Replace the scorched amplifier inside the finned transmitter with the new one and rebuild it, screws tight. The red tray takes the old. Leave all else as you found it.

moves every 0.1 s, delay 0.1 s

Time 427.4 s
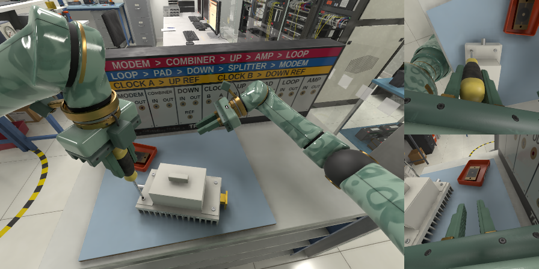C544 R495590350414547481479500598020e580574300 L459568299500600500546500589029e393539283 E493544

L500503499500512500500
hold
L500503500
L500502500500499500500
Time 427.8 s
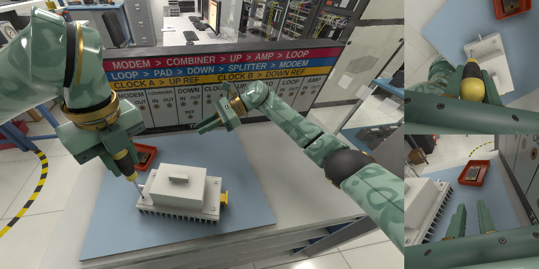C544 R496590351414547481479500598020e580574300 L459568299500600500569500572029e394541284 E493544

L499498500500495500500
L499494499500488500500
L500494499501471501500
L501497499501454501500
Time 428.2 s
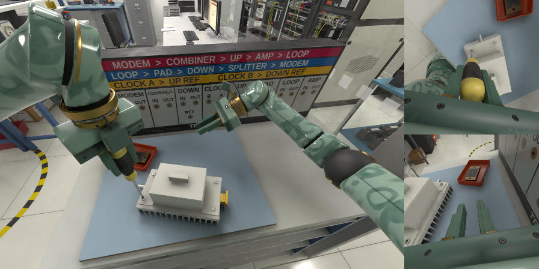C544 R496590350414547481479500598020e581574300 L459568299500600500565500576029e394540284 E493544

L500498500500446500500
L499499500500444499500e494482494
L499499500501444500500
L500499499501445500500
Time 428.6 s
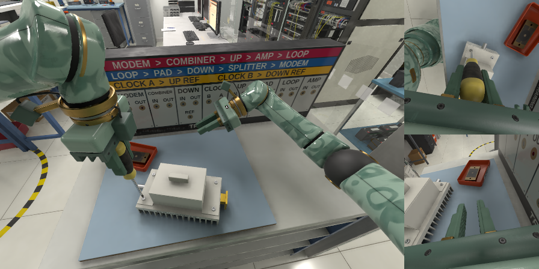C544 R496590350414547481479500598020e581574300 L459567299500600500492500600029e392531282 E493544

L500499499501445500500
L500499500500445500500
L499499500500444500500
L499499500500444500500
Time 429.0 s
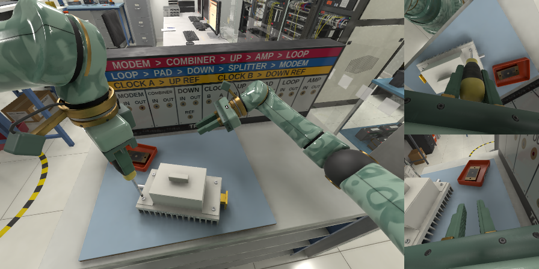C544 R495590350414547481479500598020e580574300 L459567299500600501428499569029e390521279 E493544

L500499500500445500500
L500499500500445501500
L500499500501444501500
L500499499501445500500
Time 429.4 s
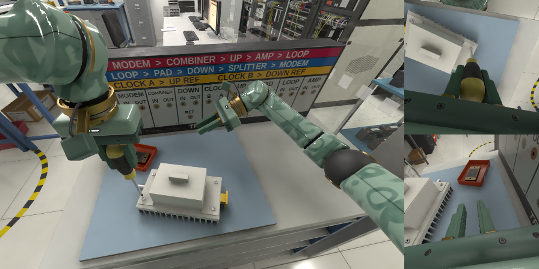C544 R496590350414547481479500598020e581574300 L459567299500600500402500482029e391512276 E493544

L499499499500445500500
L499499499500444500500
L500499500500444501500
L500499500500444501500
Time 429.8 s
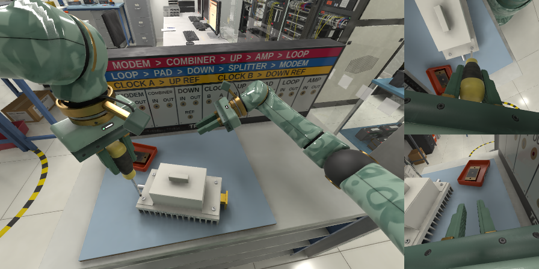C544 R496590350414547481479500598020e581574300 L459567299500600500447500415029e392503272 E493544

L500499500500444500500
L500499499501445500500
L500499499501445500500
L500499500500444500500
